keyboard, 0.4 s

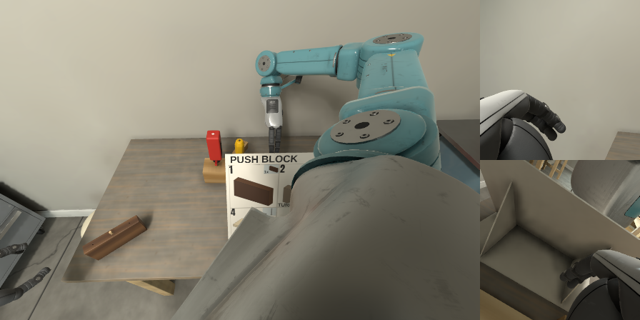R 119 441 481, 15 99 9, -11 11 -99, 96, tips 15 -12 123, 21 106 124, 4 107 125. L -470 473 107, 16 60 78, 69 50 -52, 58, tips 15 -10 124, 21 -83 126, 4 -83 125. Base. Head -55 49. Camera 629, 0 76 65, 100 0 0

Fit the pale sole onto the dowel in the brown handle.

R> d57 f75 w4 k4 q4 j1 L> a2 f1 s3 i1 q2 j3
